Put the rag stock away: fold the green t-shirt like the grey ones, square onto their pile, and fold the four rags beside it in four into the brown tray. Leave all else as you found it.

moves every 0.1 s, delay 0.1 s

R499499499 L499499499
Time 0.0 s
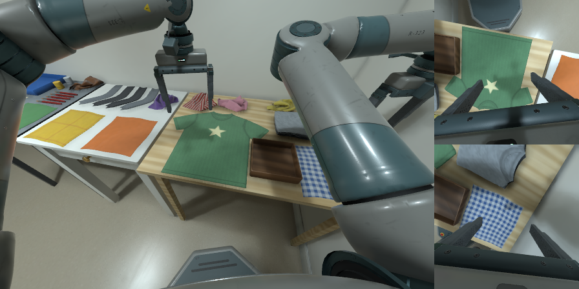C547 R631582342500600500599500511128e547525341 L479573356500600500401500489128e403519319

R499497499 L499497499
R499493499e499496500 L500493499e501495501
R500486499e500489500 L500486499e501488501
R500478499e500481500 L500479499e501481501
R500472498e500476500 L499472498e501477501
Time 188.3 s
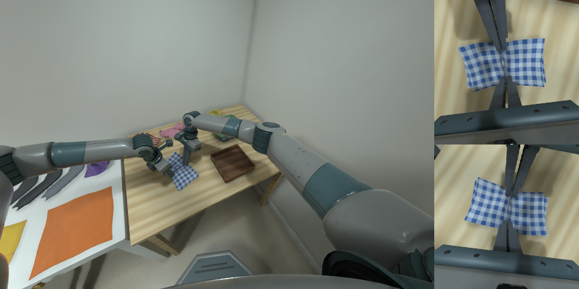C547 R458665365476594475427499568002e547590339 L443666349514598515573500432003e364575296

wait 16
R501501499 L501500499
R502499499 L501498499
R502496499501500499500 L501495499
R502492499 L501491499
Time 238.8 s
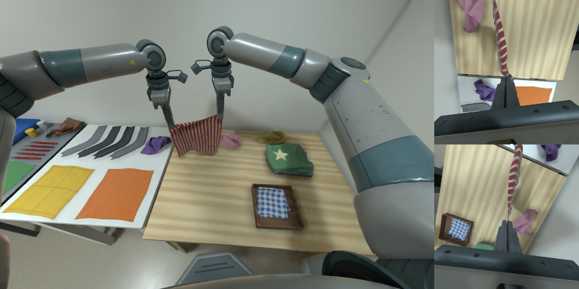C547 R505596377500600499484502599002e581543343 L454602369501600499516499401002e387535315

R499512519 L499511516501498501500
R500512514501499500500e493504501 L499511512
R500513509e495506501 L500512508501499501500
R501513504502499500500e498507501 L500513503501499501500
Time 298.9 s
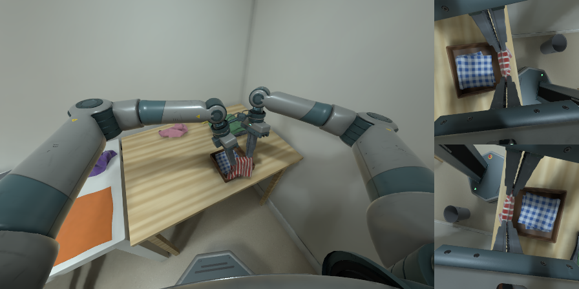C547 R538635355495596471454524586003e614574329 L519635345529595488542476412004e418563329

R487508524500499499500 L486508523499500500500
R488511523499500499500 L486510522499501500500
R488513522 L486513522499501499500
R489515521500500499500 L487515521499500499500
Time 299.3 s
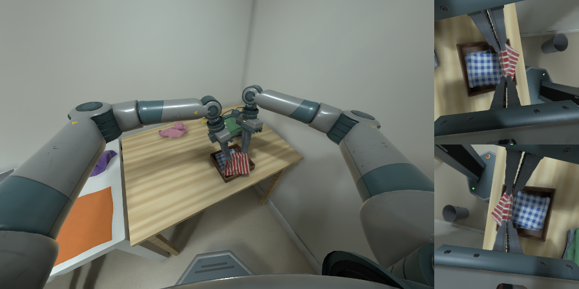C547 R534638364496595469454526585003e606575333 L515638353530595486541475412004e417565329

R490517520 L488517520
R490518518 L488518518
R491520517 L489520517
R491521516502500499500 L489521515501500501500
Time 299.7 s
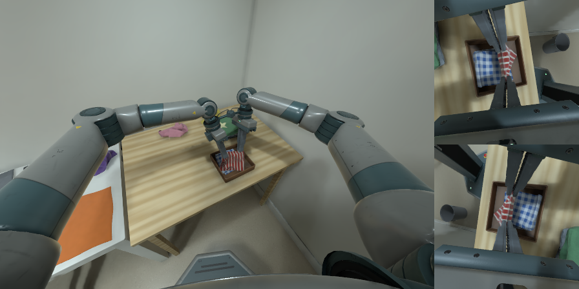C547 R531643370496595469454526585003e599577335 L511643360530594485541473413004e417569328

R492523515 L490523514502500501500
R493524514503500500500e483507504 L491524514
R493524513 L491523513502500501500
R494522513503500501500 L492522512502500501500
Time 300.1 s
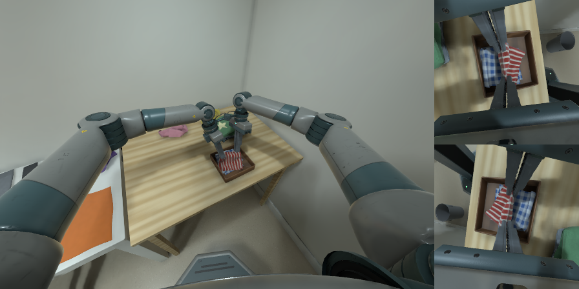C547 R528651376496595470454525585003e593580337 L509651366530595487541475412004e418573328

R495519511503500501500 L493519510503500501500
R496516508503501501500 L494516508503499501500
R497512505503501500500 L495512505
R498508503 L496509503502500501500
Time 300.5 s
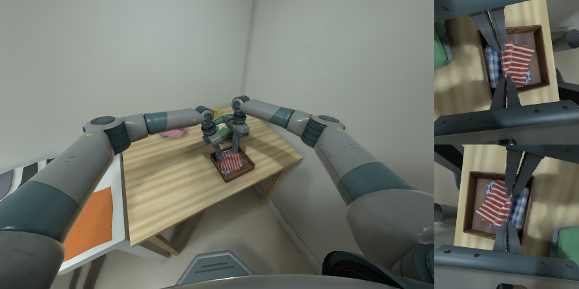C547 R526658379494596472454522586003e589582337 L507657369529595489542477412004e419576327

hold
R500502500
hold
hold
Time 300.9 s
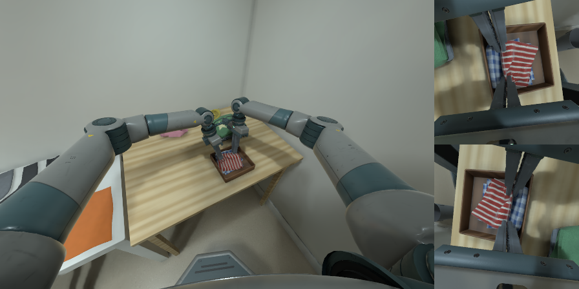C547 R526659380494596474454521586003e589583337 L507659370528595490542479412004e420577327

hold
R500500500501500500511 L498500499500500500510
hold
hold
hold
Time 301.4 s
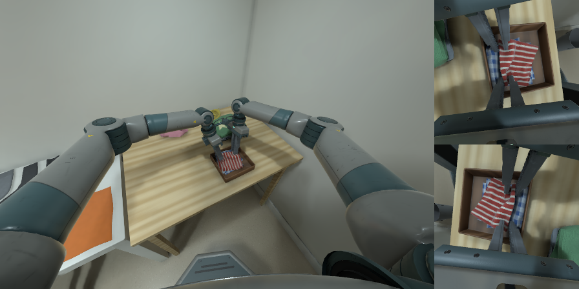C547 R526660380494596474454521587014e589584337 L506659370528596490542479412014e420577327

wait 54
R498498498 L498499498
hold
hold
R499499499
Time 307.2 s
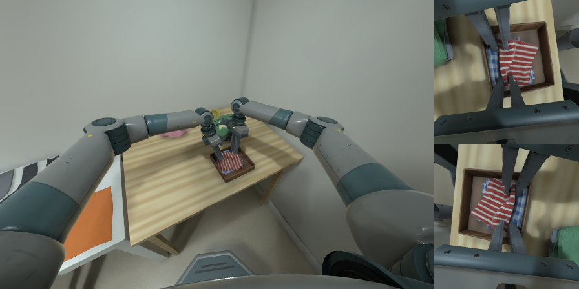C547 R526659380494596474454520587014e589584337 L506659370528596490542479412014e419577327

hold
hold
R499496499 L499496500
R499493500 L499493501
R499487501 L498487502
